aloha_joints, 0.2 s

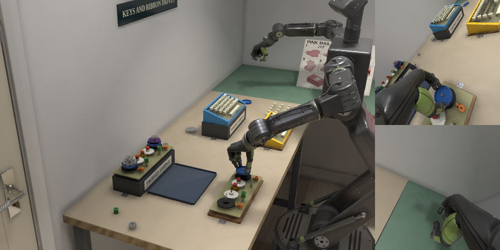R joints 106 75 -107 97 67 -60 47, 522 -457 1000, 0 0 -100, 94 -33 1, 9, tips 17 30 106, 18 65 108, 6 43 74, -10 40 66, -22 39 59. L joints 69 102 -93 79 140 -57 -79, 305 591 897, -2 -3 -100, -82 58 0, 36, tips 14 -20 124, 24 -71 125, 6 -73 125, -10 -43 55, -22 -42 51. Torso joints 424. Base. Camera -46 1935 1687, 36 -84 -41, -92 -39 0
[1.198, 1.786, -1.616, 1.375, 2.436, -0.990, -1.384, 0.38, 0.014, -0.020, 0.124, 0.024, -0.071, 0.125, 0.006, -0.073, 0.125, -0.010, -0.043, 0.055, -0.022, -0.042, 0.051, 1.848, 1.317, -1.867, 1.688, 1.172, -1.055, 0.829, 0.10, 0.017, 0.030, 0.106, 0.018, 0.065, 0.108, 0.006, 0.043, 0.074, -0.010, 0.040, 0.066, -0.022, 0.039, 0.059, 0.424, 0.000, 0.000, 0.000]

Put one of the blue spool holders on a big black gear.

[1.195, 1.778, -1.636, 1.367, 2.453, -0.976, -1.405, 0.22, 0.016, -0.039, 0.120, 0.023, -0.063, 0.123, 0.006, -0.064, 0.122, -0.010, -0.044, 0.055, -0.022, -0.042, 0.051, 1.848, 1.317, -1.867, 1.688, 1.172, -1.055, 0.829, 0.10, 0.017, 0.030, 0.106, 0.018, 0.065, 0.108, 0.006, 0.043, 0.074, -0.010, 0.041, 0.065, -0.021, 0.039, 0.059, 0.424, 0.000, 0.000, 0.000]
